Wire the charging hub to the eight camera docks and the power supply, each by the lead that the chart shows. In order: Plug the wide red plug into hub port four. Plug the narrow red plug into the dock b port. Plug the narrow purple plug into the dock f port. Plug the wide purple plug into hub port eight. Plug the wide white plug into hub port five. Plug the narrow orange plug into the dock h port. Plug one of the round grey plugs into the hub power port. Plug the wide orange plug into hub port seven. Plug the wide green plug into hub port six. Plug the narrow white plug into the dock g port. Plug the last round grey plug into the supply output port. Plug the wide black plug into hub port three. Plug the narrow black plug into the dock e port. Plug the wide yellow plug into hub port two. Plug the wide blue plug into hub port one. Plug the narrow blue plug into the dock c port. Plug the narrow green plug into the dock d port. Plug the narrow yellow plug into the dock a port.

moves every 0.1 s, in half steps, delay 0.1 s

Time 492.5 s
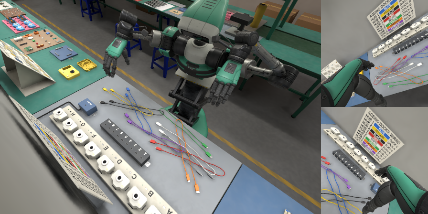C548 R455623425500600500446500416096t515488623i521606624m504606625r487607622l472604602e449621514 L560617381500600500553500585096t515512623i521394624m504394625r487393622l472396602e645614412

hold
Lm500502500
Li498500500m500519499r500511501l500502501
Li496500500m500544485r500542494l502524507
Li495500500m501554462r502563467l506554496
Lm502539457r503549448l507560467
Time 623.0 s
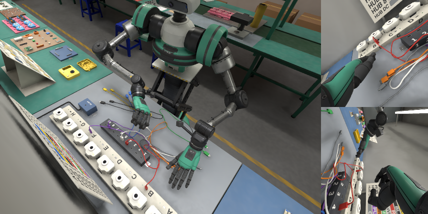C548 R480656362465563431564462433010t517529606i518565607m506543575r490540566l478539560e423632473 L531687332500600500556500583016t558401578i522372612m504368618r483369609l459385592e605654409

Lt472543503i497564507m502572454r506582460l517572477
R500498500 Lt471537497m501531457r505547451l514550458
Lt480524494l509516464
Lt492509496m501501495
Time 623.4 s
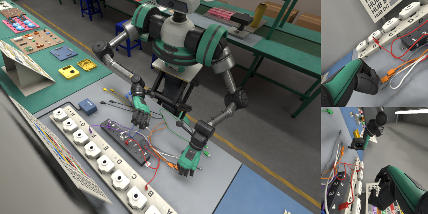C548 R480656362465563431564462433010t517529606i518565607m506543575r490540566l478539560e423632473 L531687332500600500556500583000t528449585i516445626m506456578r490460574l477462568e605654409

Lt496503497m501500498r500500494
L496502501493498505500i501505499m500500498r500499495l500500499
L490506500481498512500r500499497
L484512501469500522500t500501499m500500499
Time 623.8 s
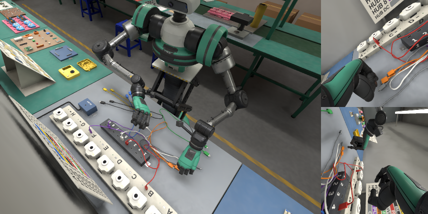C548 R480656362465563431564462433010t517529606i518565607m506543575r490540566l478539560e423632473 L530688332497600495555506583000t521455581i517451625m506457575r490460566l478461560e606655412

L480514500460500526500
L484518501462500525500
L489520502476500515500
L496522501489500506500
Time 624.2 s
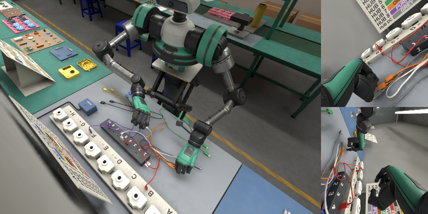C548 R480656362465563431564462433010t517529606i518565607m506543575r490540566l478539560e423632473 L526691331481594473552533579000t521456580i518453624m506457574r490460566l478461560e608661423

L500522502
L507518508
L515508517
L519500525
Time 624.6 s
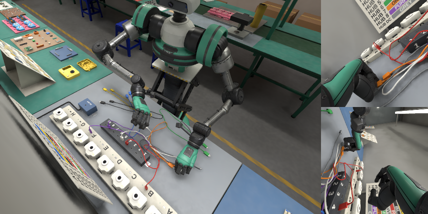C548 R480656362465563431564462433010t517529606i518565607m506543575r490540566l478539560e423632473 L527694332481594471552534578000t521456580i518453624m506457574r490460566l478461560e608661425

L519496525
L511482515502500498500
L502462502509500496500
L493438492519500490500
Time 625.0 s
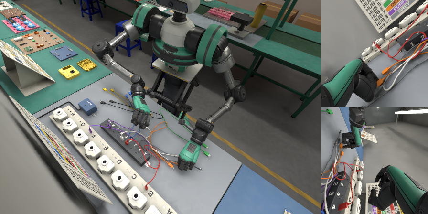C548 R480656362465563431564462433010t517529606i518565607m506543575r490540566l478539560e423632473 L530692336482594472552533579000t521456580i518453624m506457574r490460566l478461560e612660428

L490422490531500480500
L491418492536500477500
L493426492533500478500
L497450497526500485500
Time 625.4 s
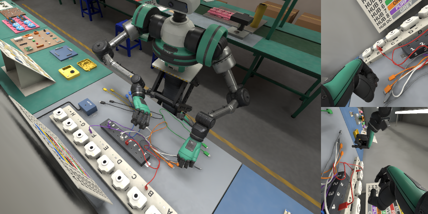C548 R480656362465563431564462433010t517529606i518565607m506543575r490540566l478539560e423632473 L529676335496600494555507583000t521456580i518453624m506457574r490460566l478461560e608652410

L498474500
L500494502505500497500
hold
L500498500
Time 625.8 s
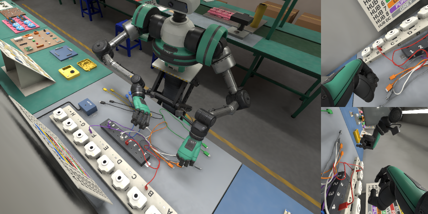C548 R480656362465563431564462433010t517529606i518565607m506543575r490540566l478539560e423632473 L529673335500600500555500583000t521456580i518453624m506457574r490460566l478461560e606651406

hold
Lt499500508i498490503
Lt498508529i497472505
Lt496532542i498458503
Lt495549532i499456497l501500500
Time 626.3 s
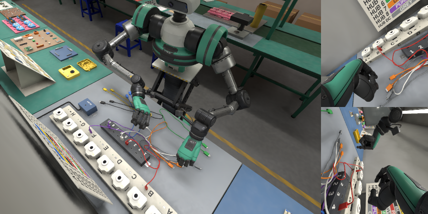C548 R480656362465563431564462433010t517529606i518565607m506543575r490540566l478539560e423632473 L529673335500600500555500583009t519465611i515425629m506457574r490460566l478461560e605651406

Lt496546513i500469495
hold
Lt499511498
Lt500504499
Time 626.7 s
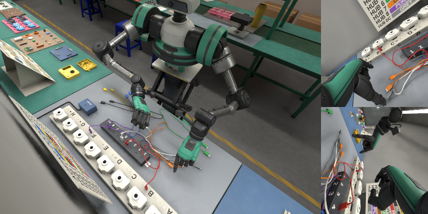C548 R480656362465563431564462433010t517529606i518565607m506543575r490540566l478539560e423632473 L529673335500600500555500583069t515511623i515396624m506457574r490460566l478461560e605651406

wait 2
R498500502500502500500 L500498500
R488502510503506497500 L494488507500502500500
R475504523506510491500 L486476516500504500500
R450508544512520482500e475496540 L473460531500508500500
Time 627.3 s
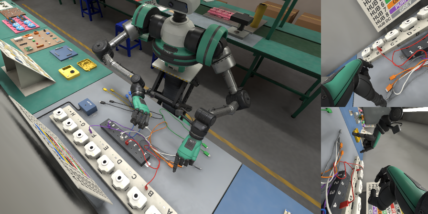C548 R478657363464565433561462431010t517529606i518565607m506543575r490540566l478539560e423632474 L528672336499600500556500583072t515512623i515395624m506457574r490460566l478461560e605651406

R427512562518530475500e468494556 L462452545500512500500
R410514577521536470500e462490572 L451456559500516500500
R402512583524540466500e463486580 L443472568500518498500
R398508587526542465500e461478586 L440484569500518498500
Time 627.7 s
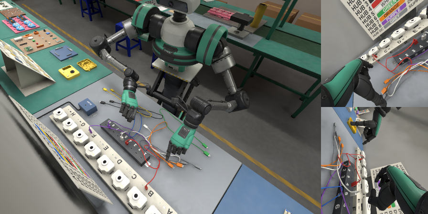C548 R463660377465578448539462416010t517529606i518565607m506543575r490540566l478539560e417631485 L520663345499600500563501578072t515512623i515395624m506457574r490460566l478461560e603650403

R398504587526542465500e468472583 L441490567500518500500
R400504585526542467500e472468582 L454496554502514500500
R404500584525540469500 L470496535502510500500
R402500585526540467500 L486500516
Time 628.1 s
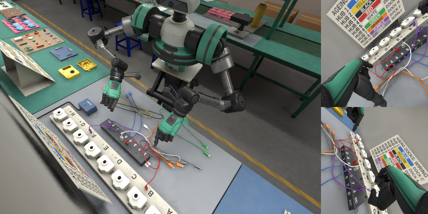C548 R444661395474592471505472404010t517529606i518565607m506543575r490540566l478539560e410626502 L509662357500600500571500571072t515512623i515395624m506457574r490460566l478461560e598652402

R400500587526542465500
R402500583526540467500 L500500502
R412500575523536470500
R435500558517528477500
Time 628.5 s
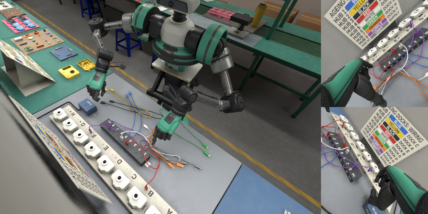C548 R425662412491599492474490404010t517529606i518565607m506543575r490540566l478539560e408619518 L508662359500600500572500570072t515512623i515395624m506457574r490460566l478461560e597652402

R457500538514518484500
R480498518508508493500
R491498504502504498500
hold
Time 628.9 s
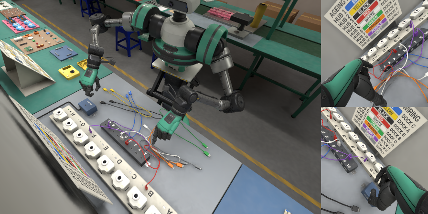C548 R418662419500600500463500407010t517529606i518565607m506543575r490540566l478539560e408615525 L508662359500600500572500570072t515512623i515395624m506457574r490460566l478461560e597652402

hold
hold
R507500495498494502500t500498500i500502500 L506506489498496500500t500495501i500505501
R515498489497484505500 L516514475498490500500t500489501i500511501
R525498479492472509500 L528530455500480500500t500487501i500512501
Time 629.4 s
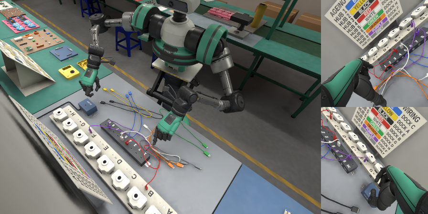C548 R418662419499600499465499406012t517528606i518566607m506543575r490540566l478539560e408615525 L509663357500600499571500571066t515509624i515400625m506457574r490460566l478461560e597652402

R535496471489462512500 L538544439500474500500t500489498i500509498
R542498464485454515500e499502487 L541556431500474500500t500489493i500509490
R547496461484448517500 L541566433500480500500t501487484i501512482
R545496461482446517500 L538574439500488500500t501490485i501510485
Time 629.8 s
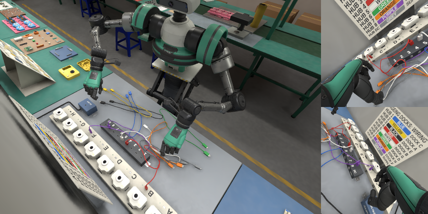C548 R426661411490599488497488401013t517527606i518567608m506543575r490540566l478539560e408616522 L517674344500600500557499582036t516489617i515419615m506457574r490460566l478461560e600653405

R547496461485446515500 L534576446498494500500t500490490i501509492
R548496459483448515500 L524560462t500489496i501510498
R548496459482448517500 L515540477498498502500t501490499i501507500
R547496461482448517500 L506518489t501492499i500505500
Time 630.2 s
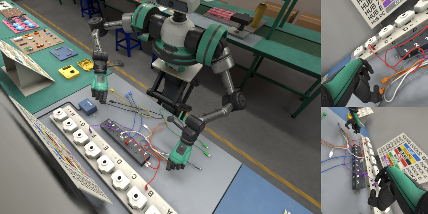C548 R435660403487596475530480407013t517527606i518567608m506543575r490540566l478539560e408618519 L522685336501600500555500583019t516478607i517430607m506457574r490460566l478461560e601654407

R547496461484446517500 Lt500499500i500501500
R545496463485448515500 Lt500498498i501508497m500500498r500500498l500500498
R543496462485450515500 Lt500503500i500502500m500499500r500501500l501500500
R545496463485450515500 L500500500t501499500m500500501r500500501
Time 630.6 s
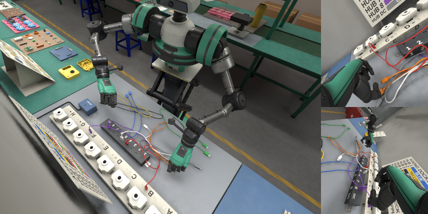C548 R445659394488590458566476429013t517527606i518567608m506543575r490540566l478539560e408621509 L523687335500600500554500584012t517473605i518436606m506456573r490460565l479461559e602654407

R547496461484448517500 Lt501493498i501505498m500500499r500500499l500500499
R549496461482446517500e510512445 L500500500t500499500i500500501m500500501r500499500l500499500
R547496461482446517500 Lt500500501m500500501l500500501
R547496461482446517500 Lm500500501r500500501l500500501
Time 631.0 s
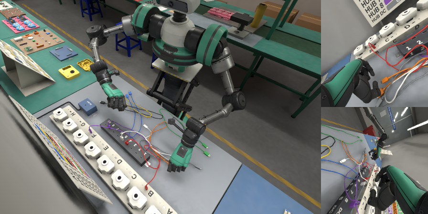C548 R453659386494585447587478456013t517527606i518567608m506543575r490540566l478539560e409623501 L523687335500600499555500584009t518471605i518437607m506457574r490460565l479461559e602654407

R547496461484446517500 Li500499500
R549496461484446517500
R547494461484448517500
R545496463485450515500
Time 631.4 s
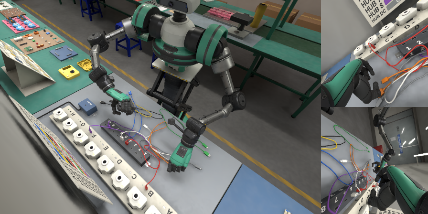C548 R465658377508578438599488498013t517527606i518567608m506543575r490540566l478539560e415627485 L523687335500600499555500584011t517471606i518435608m506457574r490460566l478461560e602654407

R540496468485454515500
R532498476487466512500
R520496484492478507500
R509498494497490503500
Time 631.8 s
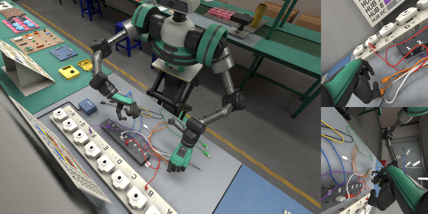C548 R471657372517574435597496522013t517527606i518567608m506543575r490540566l478539560e420628476 L523687335500600499555500584011t517471606i518435608m506457574r490460566l478461560e602654407

R502498498
hold
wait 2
L498512502
L497526503500502500500
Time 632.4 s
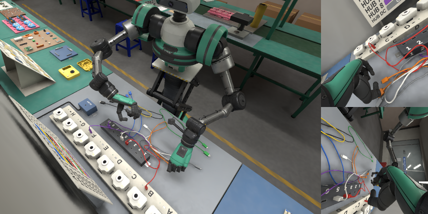C548 R472657371519573435597498525013t517527606i518567608m506543575r490540566l478539560e421628474 L523687335500600500555500584011t517471606i518435608m506457574r490460566l478461560e602654407

L494540507
L495544505502504498500
L495540503
L500530502
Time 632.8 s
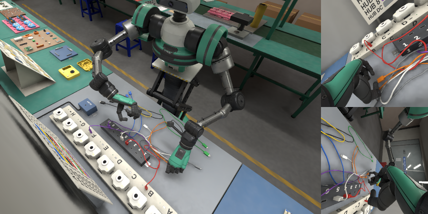C548 R472657371518573435597498525013t517527606i518567608m506543575r490540566l478539560e421628474 L522694336500600500556500583011t517471606i518435608m506457574r490460566l478461560e601656409

L500520502
L502514500
L502510500
Lt500502501
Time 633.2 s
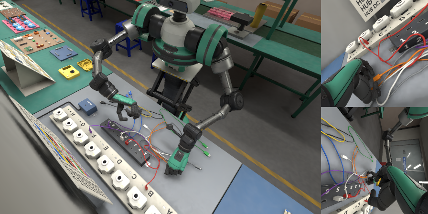C548 R472657372518573435597498525013t517527606i518567608m506543575r490540566l478539560e421628474 L521698336500600500556499583010t518470605i518435608m506457574r490460566l478461560e600657410

hold
hold
Lt500497502i501505500
hold
Lt500497501i500505500
